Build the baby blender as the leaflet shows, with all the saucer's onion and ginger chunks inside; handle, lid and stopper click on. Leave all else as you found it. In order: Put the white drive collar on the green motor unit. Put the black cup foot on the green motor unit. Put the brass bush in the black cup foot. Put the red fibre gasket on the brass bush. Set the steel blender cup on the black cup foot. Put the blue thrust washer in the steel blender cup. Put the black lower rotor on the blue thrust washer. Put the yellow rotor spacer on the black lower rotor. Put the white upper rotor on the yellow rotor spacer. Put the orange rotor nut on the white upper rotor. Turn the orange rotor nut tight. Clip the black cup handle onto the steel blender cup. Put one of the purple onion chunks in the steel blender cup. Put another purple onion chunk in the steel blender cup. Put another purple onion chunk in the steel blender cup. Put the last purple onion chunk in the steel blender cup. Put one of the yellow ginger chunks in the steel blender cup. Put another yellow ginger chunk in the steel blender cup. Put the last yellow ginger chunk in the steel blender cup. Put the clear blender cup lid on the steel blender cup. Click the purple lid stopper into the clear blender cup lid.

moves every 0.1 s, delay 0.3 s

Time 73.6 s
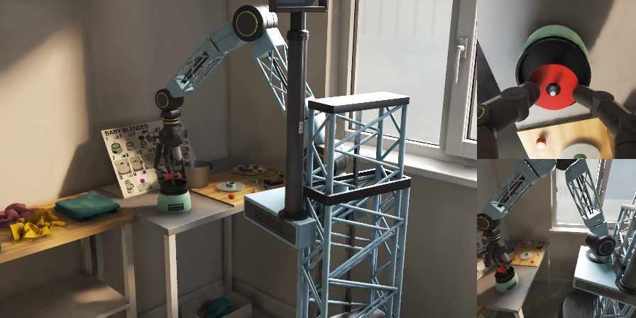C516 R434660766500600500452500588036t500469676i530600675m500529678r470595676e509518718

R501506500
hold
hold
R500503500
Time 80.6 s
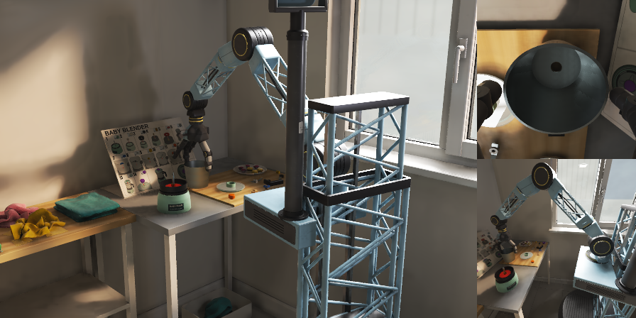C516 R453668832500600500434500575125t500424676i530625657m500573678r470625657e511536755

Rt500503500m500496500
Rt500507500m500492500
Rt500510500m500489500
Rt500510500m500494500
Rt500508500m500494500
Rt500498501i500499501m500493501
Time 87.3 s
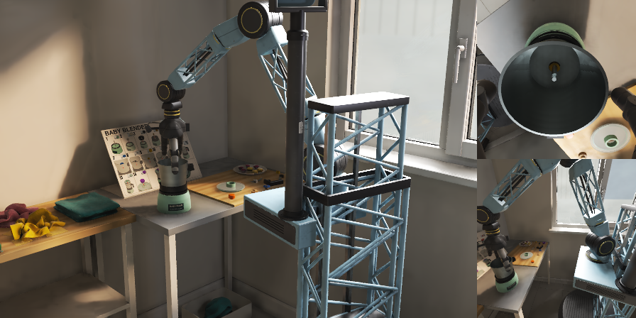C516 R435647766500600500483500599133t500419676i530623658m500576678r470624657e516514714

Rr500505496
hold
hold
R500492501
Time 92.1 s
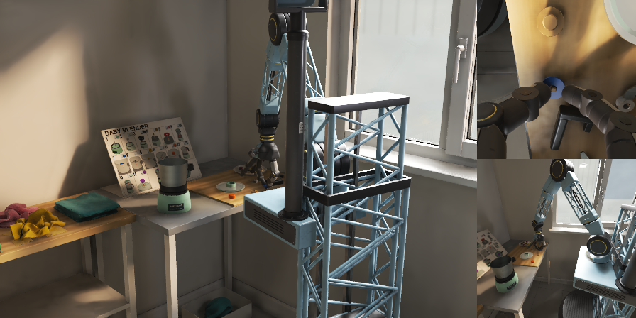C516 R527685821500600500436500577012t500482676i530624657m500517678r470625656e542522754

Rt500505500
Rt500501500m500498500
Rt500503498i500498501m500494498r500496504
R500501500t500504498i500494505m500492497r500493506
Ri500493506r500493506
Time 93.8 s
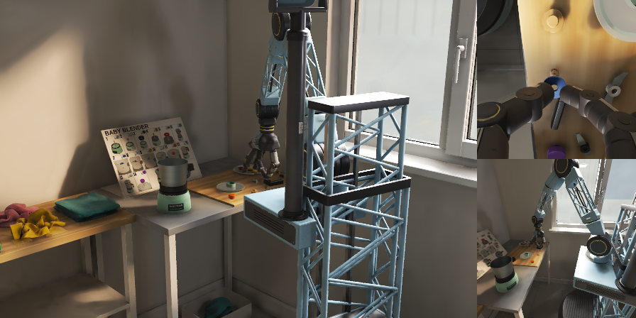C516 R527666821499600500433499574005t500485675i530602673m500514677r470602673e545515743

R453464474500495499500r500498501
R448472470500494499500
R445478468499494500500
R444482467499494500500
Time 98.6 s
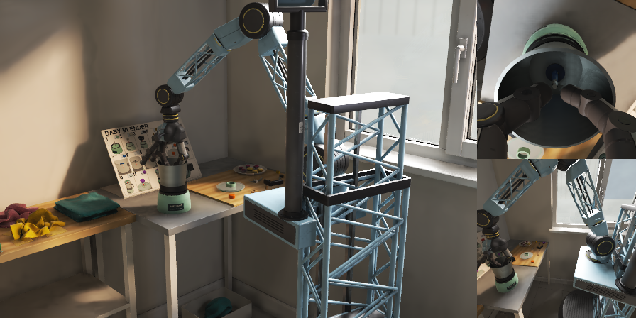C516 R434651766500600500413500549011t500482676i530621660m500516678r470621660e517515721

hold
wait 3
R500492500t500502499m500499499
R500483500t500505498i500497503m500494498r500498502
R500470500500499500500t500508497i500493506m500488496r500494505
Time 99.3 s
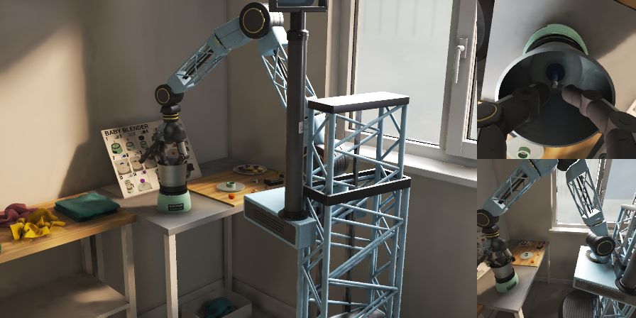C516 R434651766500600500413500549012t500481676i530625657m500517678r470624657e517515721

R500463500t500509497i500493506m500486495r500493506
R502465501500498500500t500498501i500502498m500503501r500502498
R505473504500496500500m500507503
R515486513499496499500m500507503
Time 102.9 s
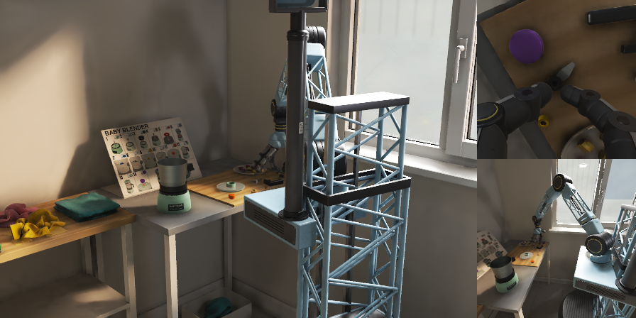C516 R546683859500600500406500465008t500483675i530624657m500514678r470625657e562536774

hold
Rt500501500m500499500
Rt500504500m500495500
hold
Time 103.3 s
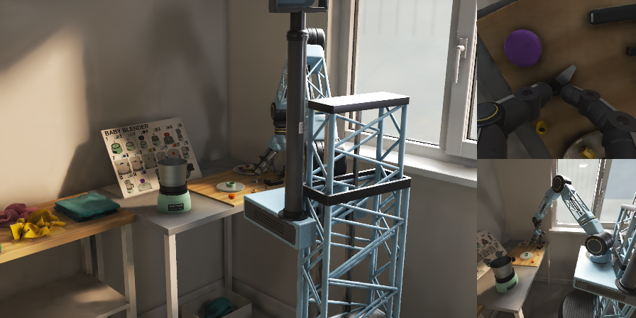C516 R546684859500600500406500465008t500483675i530624657m500514678r470625657e562537775

Rt500504500m500495500
Rt500504500m500495500
R500501500t500504500
Rt500504501
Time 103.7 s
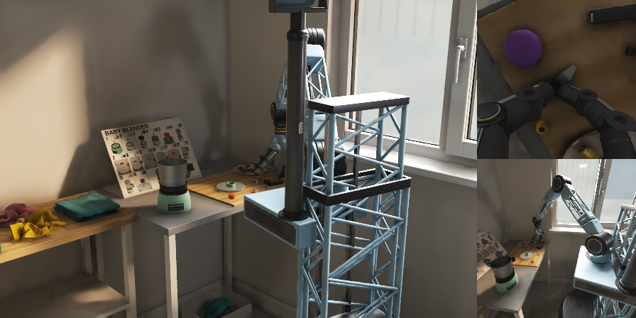C516 R546684859500600500406500465001t500486676i530624657m500511678r470625657e562537775

Rt500508497i500497503m500486494r500497502
Rt500516492i500494505m500474486r500493506
Rt500522487i500493506m500464478r500493506
Ri500492506r500492506
Ri500492506r500492506
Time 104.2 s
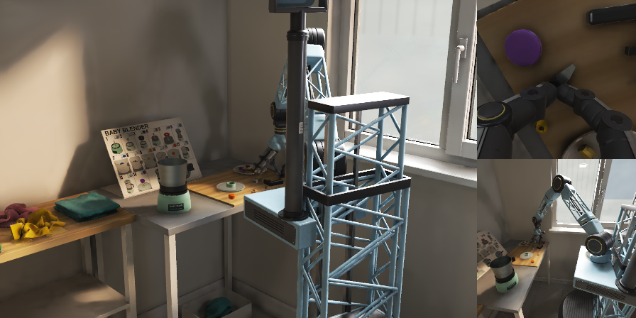C516 R546684859500600500406500465000t500489676i530623658m500509679r470623658e562537775

Ri500492506r500492506
Ri500492505r500492505
Ri500492505r500492505
R500501500i500492505r500492505
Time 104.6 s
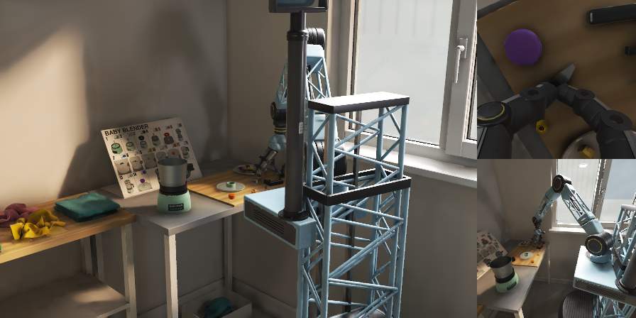C516 R546684859500600500406500465000t500489676i530614665m500509679r470613666e562537775

R500495500i500492505r500492505
R500487500500501500500i500492504r500492504
R500471500500504500500i500493503r500495502
R500457499500506500500
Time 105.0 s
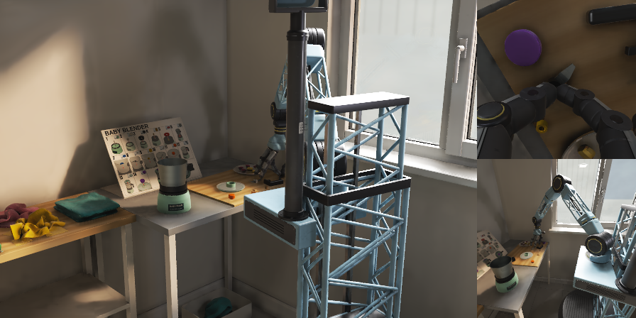C516 R546684859500600500406500465000t500489676i530605671m500509679r470604672e562537775

R498447498500508500500i500496502r500497501
R494445495500509500500
R483455487500509500500
R471467477500509500500
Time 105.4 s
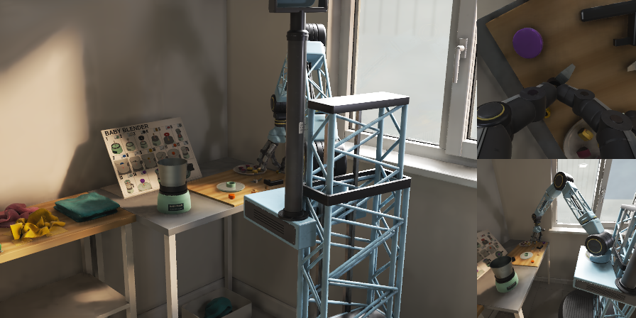C516 R546670859500600500404500471000t500489676i530597675m500509679r470598675e562529767

R460479468499510500500
R455484462499510500500
R452487460499509500500
R451487459500509500500
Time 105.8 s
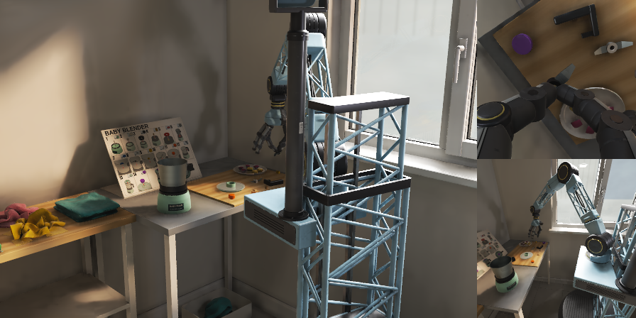C516 R537653852500600501401500484000t500489676i530594676m500509679r470595676e557520755

R451488459500509500500
R452488460499509500500
R452488461499509500500
R452488460499510501500
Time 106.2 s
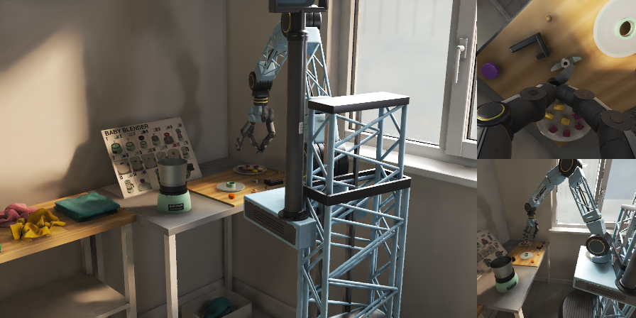C516 R514646833500600501400500500000t500489676i530594676m500509679r470595676e550514742

R452487459500510501500
R452487460500509500500
R451487460499509500500
R451487460499509501500
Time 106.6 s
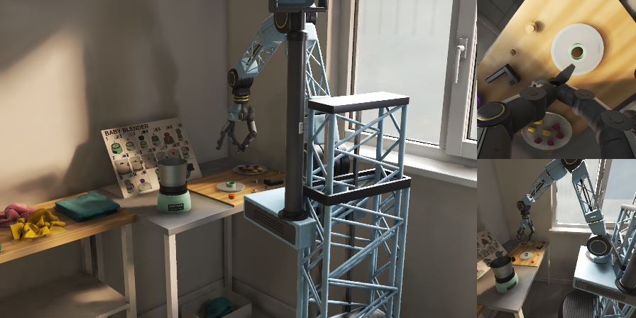C516 R496642818500600500401500513000t500489676i530594676m500509679r470595676e544510731

R452487460499509501500
R452488460500509500500
R451488461500509500500
R451487460500509500500
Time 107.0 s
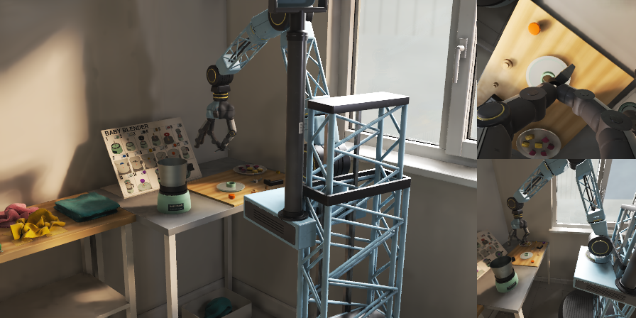C516 R475636800500600500404500526000t500489676i530594676m500509679r470595676e540508724

R452487460499509501500
R452488461499510501500
R457493464499510500500
R462500468500510500500
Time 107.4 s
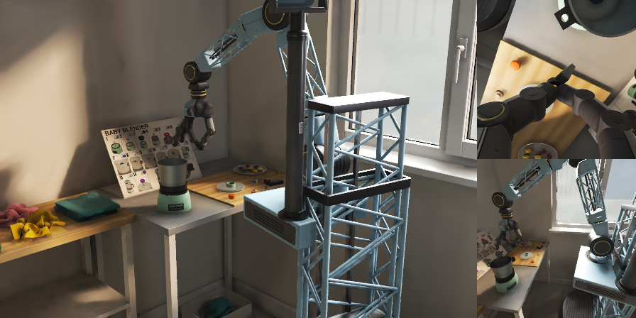C516 R452630781500600500409500541000t500489676i530594676m500509679r470595676e534508719

R473514477500508501500
R484524487500506501500
R494526495500504501500
R499519499500502501500
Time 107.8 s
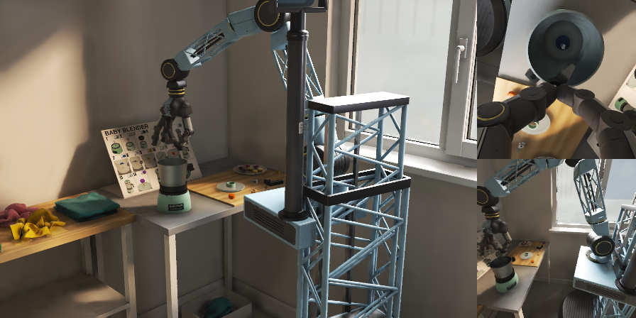C516 R437629768501600500415500553000t500489676i530594676m500509679r470595676e527510717

R501509500500501501500
hold
hold
hold
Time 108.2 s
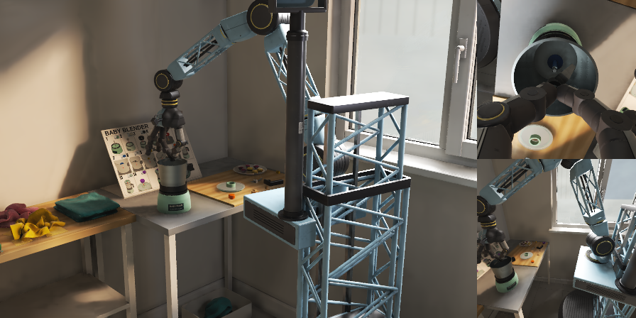C516 R434638766500600500418500557000t500489676i530594676m500509679r470595676e523512719

R500506500
R499513500
R499519500
R500519500
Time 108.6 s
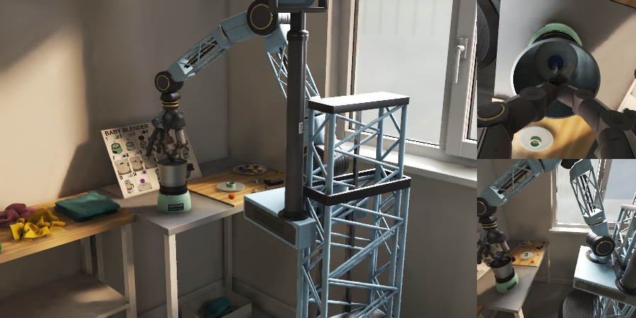C516 R434639766500600500418500557000t500489676i530594676m500509679r470595676e523512719

R500515500500500500500
R500510500
hold
hold
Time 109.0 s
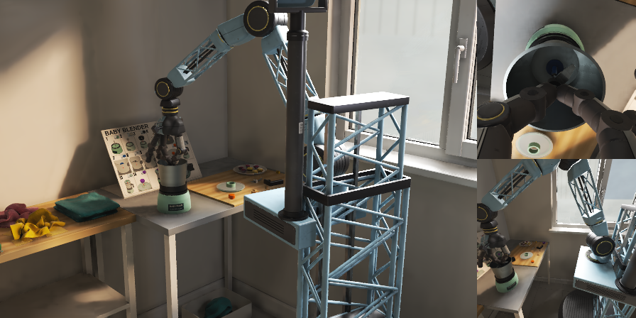C516 R434647766500600500418500557000t500489676i530594676m500509679r470595676e520514721

R501499500
hold
hold
hold
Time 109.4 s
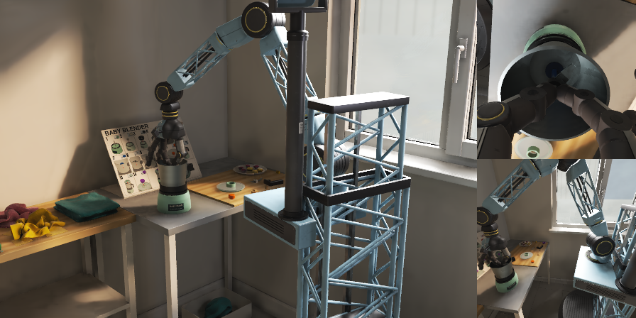C516 R434648766500600500418500557000t500489676i530594676m500509679r470595676e519515722

R500501500
R500503500
R500504500
R500504500
R500503500
R500502500t500522488i500501500m500465478
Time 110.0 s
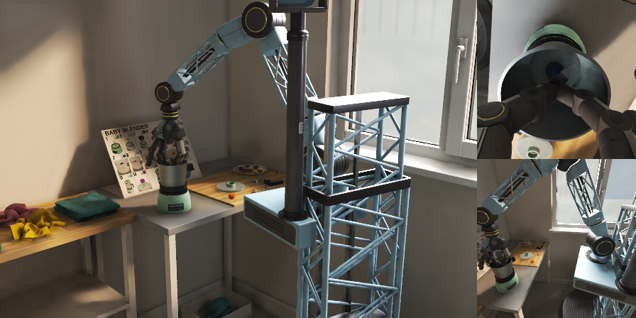C516 R434649766500600500418500557000t500489676i530594676m500509679r470595676e519515722

R500501500t500516492i500508496m500474485r500507497
Rt500504497i500519490m500492494r500520489
Rt500495500i500522486m500505499
Rt500494500i500517489m500507500r500518488
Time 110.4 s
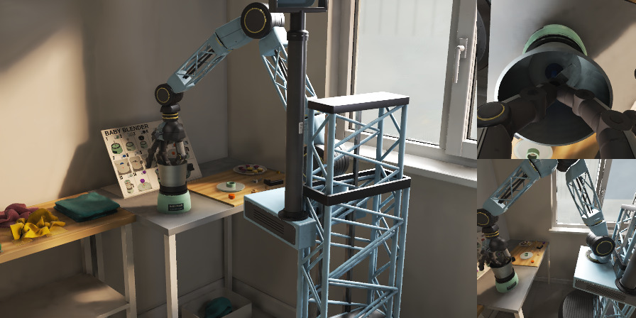C516 R434650766500600500418500557000t500489676i530595676m500509679r470595676e518515722

R501500500t500494501i500508493m500507501r500513490
Rt500497501i500507494m500504501r500510492
Rt500499500i500505496
hold
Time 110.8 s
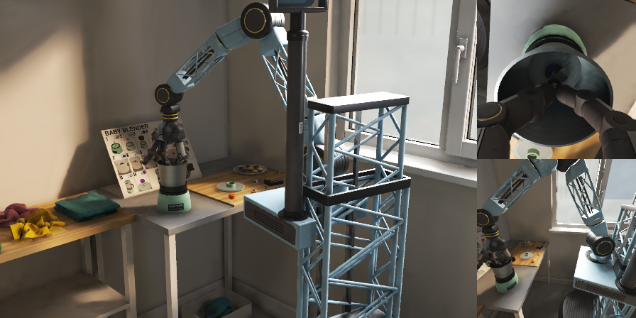C516 R434650766500600500418500557005t500485676i530615665m500513678r470617663e518515722

R500497500i500505496
R500495500i500505495
Ri500504496
R500499500i500504496
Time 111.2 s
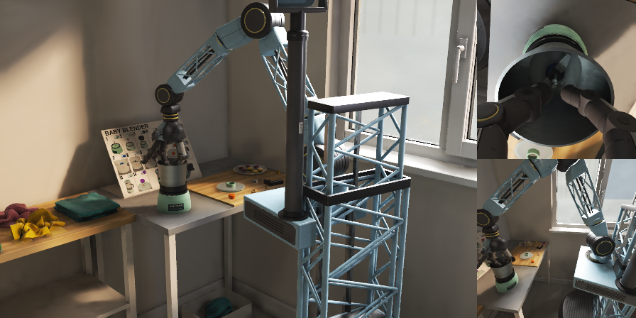C516 R434650766500600500418500557009t500483676i530620661m500515678r470623658e518515722

hold
hold
hold
hold
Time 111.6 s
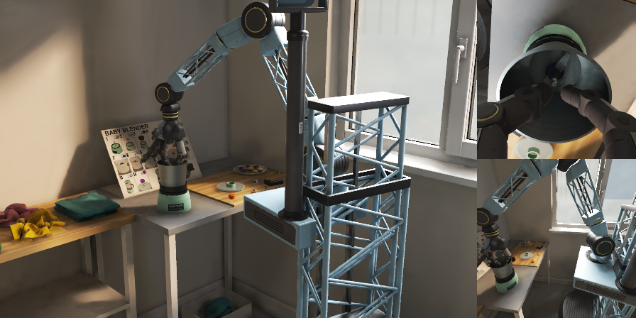C516 R434649766500600500418500557009t500483676i530621660m500515678r470623658e519515722

Ri500505496
hold
R501501500i500503497
hold
R500500500
hold
R500496500t500501499m500497499r500501499
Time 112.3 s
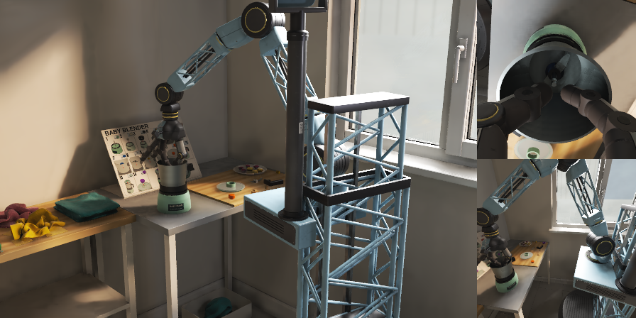C516 R434650766500600500418500557009t500483676i530625657m500515678r470623658e519515722

R500490500t500504498i500496503m500493497r500499501
R500479500500499500500t500501500i500500501m500498499r500501499
R500468500500497500500t500504499i500497503m500495498r500499500
R501465501500496500500t500506498i500494505m500491497r500496504
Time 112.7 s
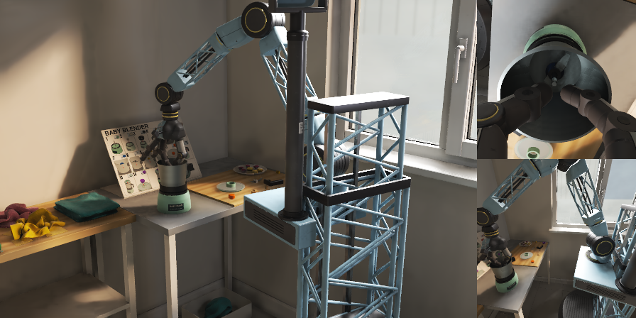C516 R434647766500600500418500557003t500485675i530623658m500511676r470623659e520514722

R502470502499494500500t500499501i500502499m500503502r500504497
R509482509499493499500r500505496
R519492519500494499500r500505495
R530501530499492500500t500498501
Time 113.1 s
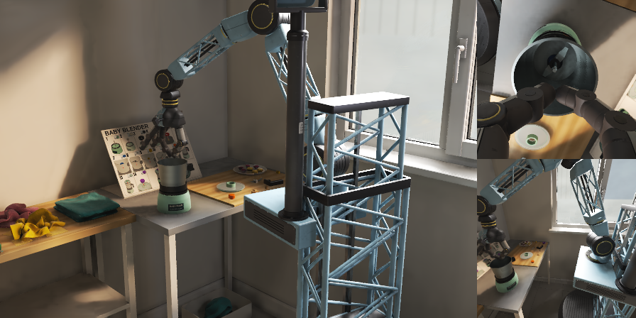C516 R434634766500600500415500552000t500487674i530620661m500508676r470620662e525511718

R538509539499487500500
R543515544499480499500
R544517544499473498500
R544518544499471498500
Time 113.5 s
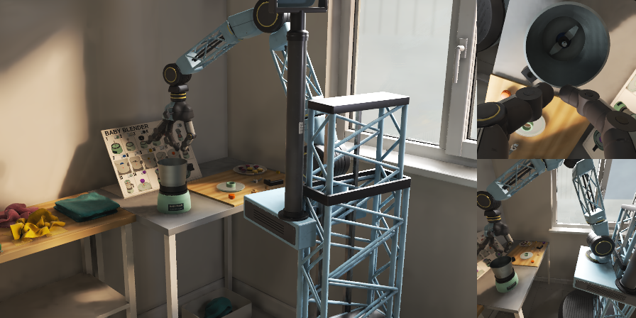C516 R445634778500600499408500540005t500485676i530624657m500514678r470624657e530510721

R544519544499473499500
R544520544500476499500
R544520544500478499500
R544520544500479499500
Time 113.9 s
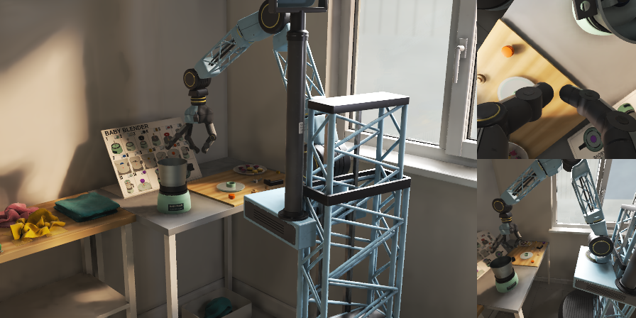C516 R466643799502600498400502496006t500484676i530625657m500514678r470624657e535512731

R544520544500480498500
R544521543501480498500
R543521543501480499500
R543520544501480499500
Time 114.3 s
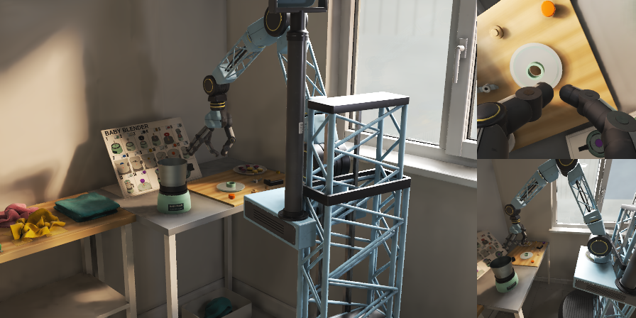C516 R483650816504600498405504470006t500484676i530625657m500514678r470624657e540516742

R543520544500480499500
R543521543501478499500e515515528
R544521543501476499500
R544520543501471498500
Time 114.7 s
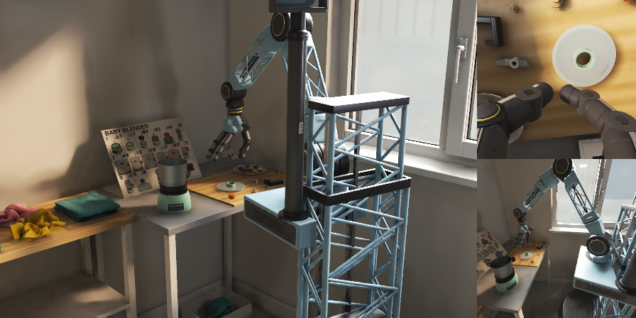C516 R501659835506600500418505443006t500484676i530625657m500514678r470624657e546522755

R544521544501466498500
R543522543502469499500
R543522543502479499500
R539521540501488499500
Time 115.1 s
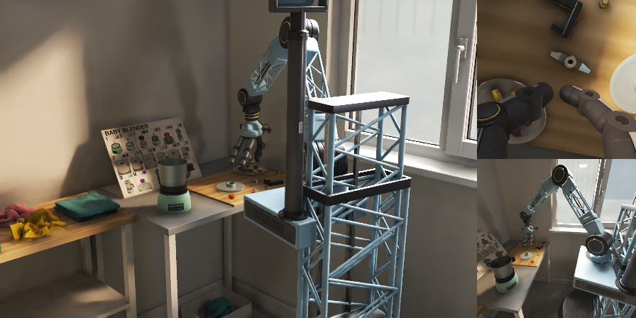C516 R520668853507600503449506414006t500484676i530625657m500514678r470624657e556530768

R534520535501495500500
R527516526501498500500
R517512516501499500500
R507507508501499500500
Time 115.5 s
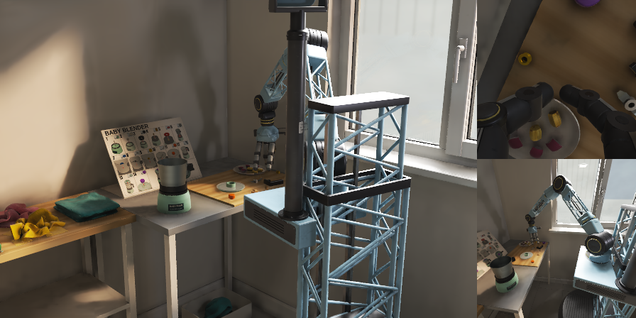C516 R537677871507600505469507405006t500484676i530625657m500514678r470624657e566541779

hold
hold
hold
R500500500
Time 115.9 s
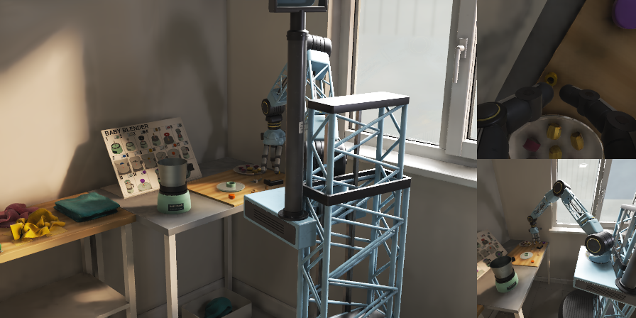C516 R542681875507600506471508405006t500484676i530625657m500514678r470624657e568544782

Re495499499
Re490498498
Re488497498
Re487497498
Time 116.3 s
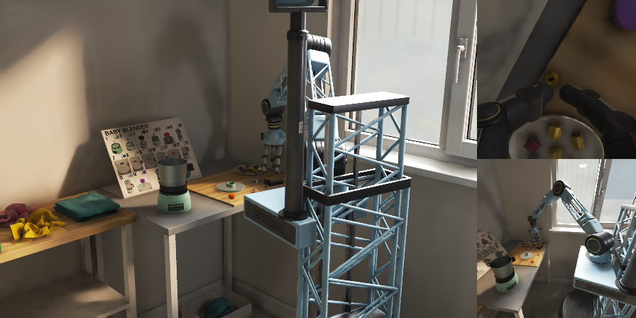C516 R542681875507600506471508405006t500484676i530625657m500514678r470624657e568544782

R501501500
R502505501
R505509502
R504510502
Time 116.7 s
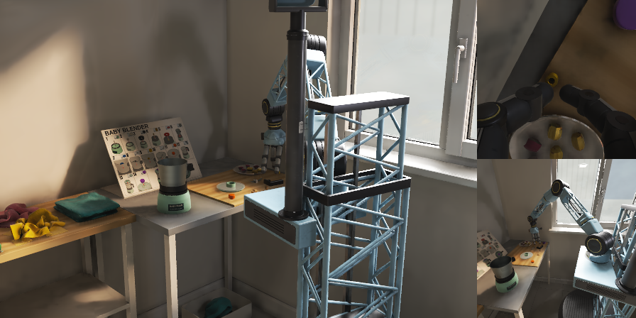C516 R542681875507600506471508405006t500484676i530625657m500514678r470624657e563543782

R501508500
R499505496
R498502493
R497501491t500499500
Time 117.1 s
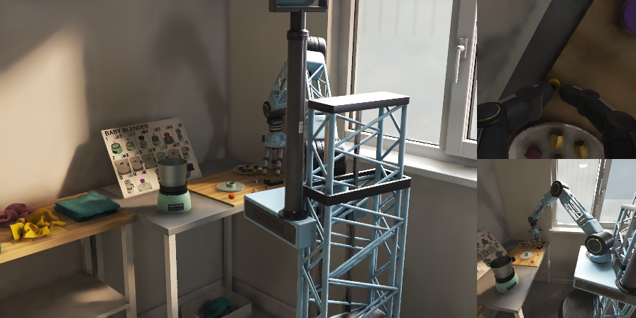C516 R543685876507600506471508405006t500484676i530625657m500514678r470624657e564545783

R497501491
R498500493499500501500
R499498496498500502500
R502496501495500505500
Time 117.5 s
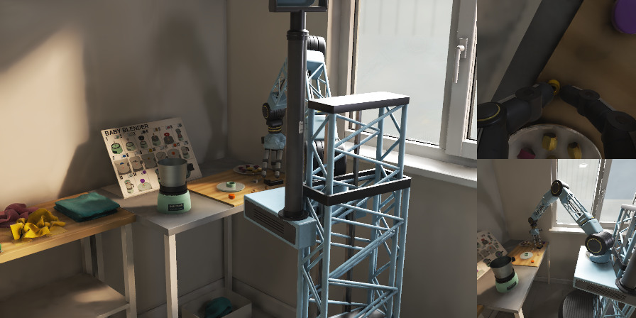C516 R542685873507600507471508405006t500484676i530625657m500514678r470624657e563543782

R502495503494500506500e515507505
hold
R499498501
hold
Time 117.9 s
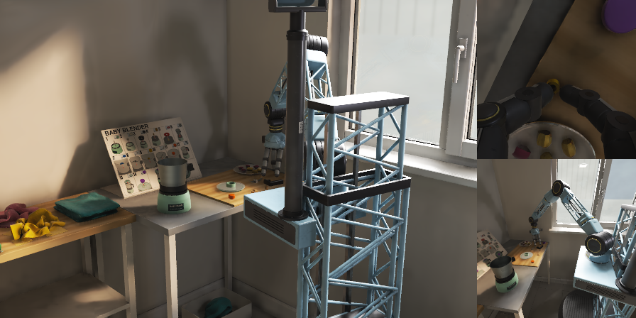C516 R543684872501600501470501405006t500484676i530625657m500514678r470625657e567545783

R501500500
hold
hold
R500503499
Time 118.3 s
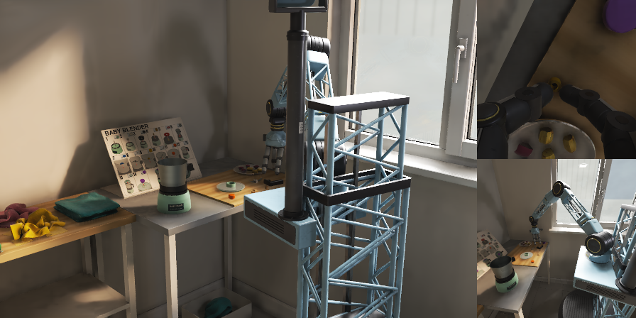C516 R542683872500600500470500404006t500484676i530625657m500514678r470625657e568545783

R500506499t500501500m500499500
Rt500504500m500495500
R500502500t500505500
Rm500495500
Rt500505500m500500499
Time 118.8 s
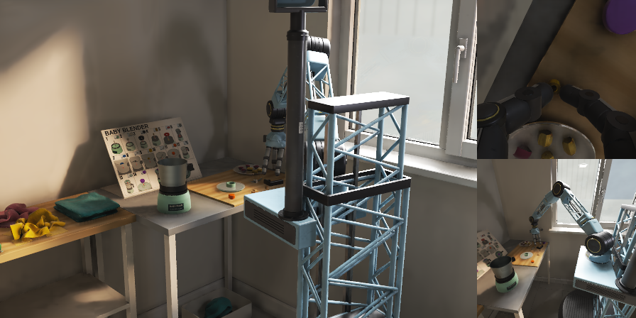C516 R542685872500600500470500404004t500485676i530625657m500513678r470625657e568546783

Rt500504498i500498501m500491496r500499502
Rt500504498i500497503m500490496r500497503
Ri500495504r500495504
Rt500504498i500495505m500490496r500494505
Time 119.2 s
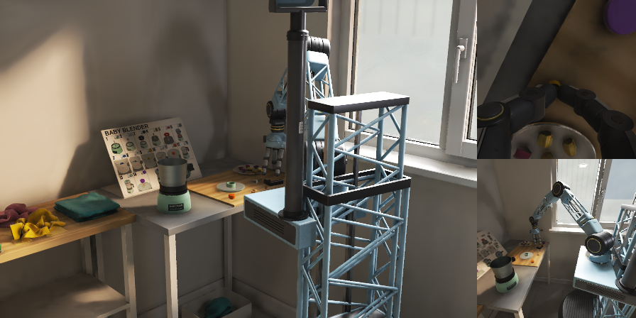C516 R542685872500600500470500404000t500490675i530624657m500510678r470625657e568546783

Rt500505498i500496503m500489496r500494505
Rt500506498i500496503m500488495r500495504
Ri500498502
Rt500504498i500501500m500492496r500499500
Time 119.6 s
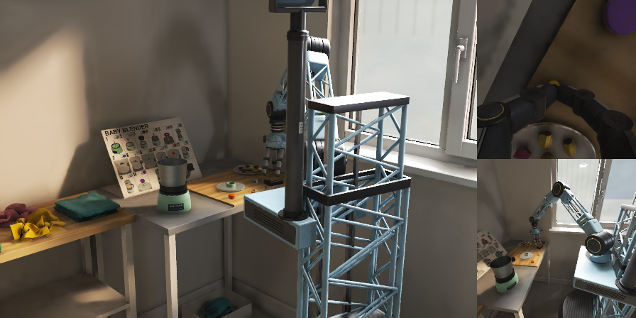C516 R542685872500600500470500404000t500489675i530619662m500508678r470619662e568546783

Rt500498500i500504496m500500499r500505496
Rt500493500i500506494m500507500r500509493
Rt500492501i500505496m500508501
Rt500492501r500505496
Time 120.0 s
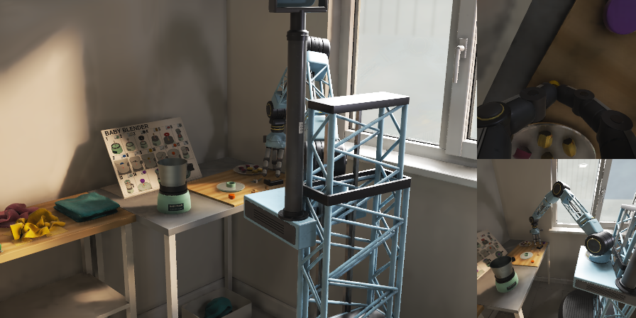C516 R542685872500600500470500404000t500489675i530618663m500508677r470616663e568546783

Rt500493502i500505496
Ri500505496m500502500
Rt500497501m500498500
Rt500499500m500495500
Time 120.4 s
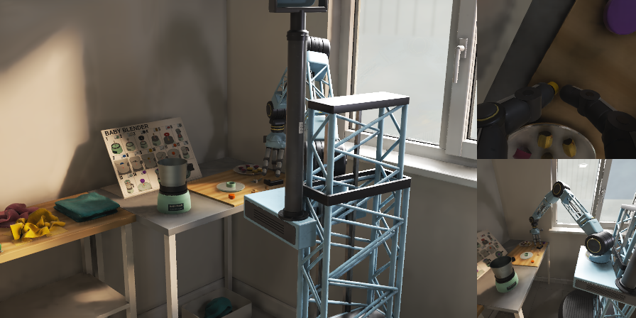C516 R542685872500600500470500405009t500483675i530621661m500515678r470624657e568546783

Rt500501500
Rm500494500
Rt500500501m500494500
Rt500504499i500501499m500493497r500499501
